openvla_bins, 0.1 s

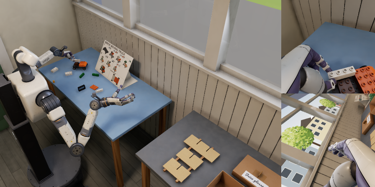R -91 -19 1638, 69 -68 23, 66 47 -59, 96, tips 15 -12 123, 21 106 124, 4 106 125, -13 107 122, -28 104 102. L -649 -329 2475, 56 65 52, -4 65 -76, 4, tips 15 -33 124, 16 -59 125, 7 -45 63, -10 -43 55, -22 -42 50. Base. Camera 1410, -2 -76 -65

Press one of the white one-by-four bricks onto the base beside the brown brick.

128 128 128 128 128 128 255 128 128 128 128 128 128 128 128 128 128 128 128 128 128 128 128 130 129 128 128 128 0 128 128 128 128 128 128 128 128 128 128 128 128 128 128 128 128 128 128
